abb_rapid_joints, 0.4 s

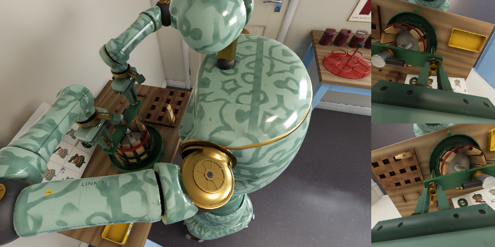R joints 102 31 -95 110 128 -105 114, 416 -101 1074, 0 0 -100, 2 100 0, 19. L joints 113 32 -108 111 129 -92 102, 418 116 1074, 0 0 -100, 3 100 0, 19. Torso joints 384. Base. Camera 25 366 1628, 21 -56 -80, -96 -27 -6
T_ROB_R: MoveAbsJ [101.7,31.0,-94.6,110.2,128.4,-105.4,113.6], vmax, fine, tool0;
T_ROB_R: g_MoveTo 18.6;
T_ROB_L: MoveAbsJ [112.7,31.6,-107.8,110.9,129.0,-92.3,101.5], vmax, fine, tool0;
T_ROB_L: g_MoveTo 18.6;
Set_torso [383.9];
Set_base [0.0,0.0,0.0];

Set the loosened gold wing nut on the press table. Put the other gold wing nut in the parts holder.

T_ROB_R: MoveAbsJ [103.5,31.7,-94.0,108.2,131.3,-107.1,110.9], vmax, fine, tool0;
T_ROB_R: g_MoveTo 9.2;
T_ROB_L: MoveAbsJ [114.3,33.3,-107.5,110.1,131.4,-94.1,99.6], vmax, fine, tool0;
T_ROB_L: g_MoveTo 9.9;
Set_base [0.2,-0.1,0.0];
